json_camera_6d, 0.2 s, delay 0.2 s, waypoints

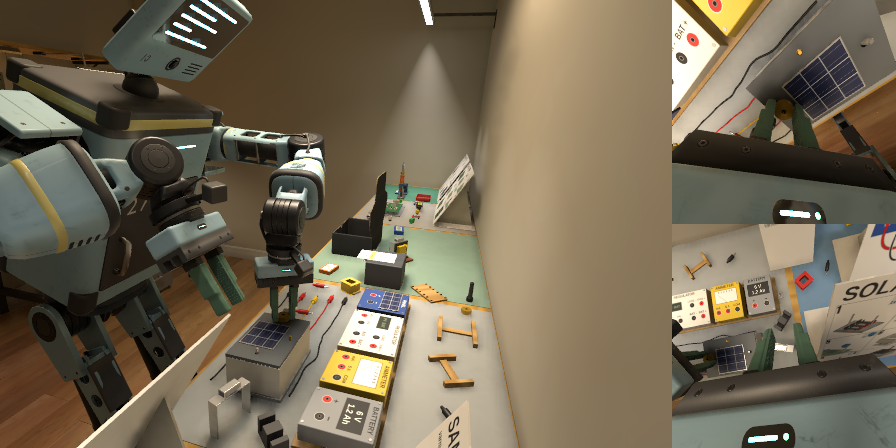R -151 107 535, 49 87 6, -27 21 -94, 27. L -109 185 790, -5 96 28, -94 5 -33, 24. Base. Camera 505, 5 -96 -29
{"right": {"position": [-0.151, 0.107, 0.535], "rotation": [0.832, -0.440, -0.338, -0.268, 0.215, -0.939], "gripper": 0.027}, "left": {"position": [-0.109, 0.185, 0.790], "rotation": [0.326, 0.277, -0.904, -0.944, 0.048, -0.326], "gripper": 0.024}, "base": [0.000, 0.000, 0.000]}

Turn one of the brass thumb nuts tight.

{"right": {"position": [-0.151, 0.107, 0.535], "rotation": [0.832, -0.443, -0.332, -0.257, 0.223, -0.940], "gripper": 0.027}, "left": {"position": [-0.109, 0.185, 0.791], "rotation": [-0.533, 0.211, -0.819, -0.845, -0.182, 0.503], "gripper": 0.000}, "base": [0.000, 0.000, 0.000]}
